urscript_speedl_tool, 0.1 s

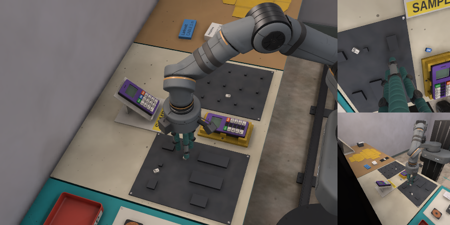R -21 1011 718, 0 100 2, -15 -1 99, 28. Camera 1830, -5 76 65, 100 7 0

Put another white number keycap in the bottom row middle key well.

speedl(in_tool([0.018, -0.006, -0.001, 0.00, 0.00, 0.00]), a=5)
rq_move(199)
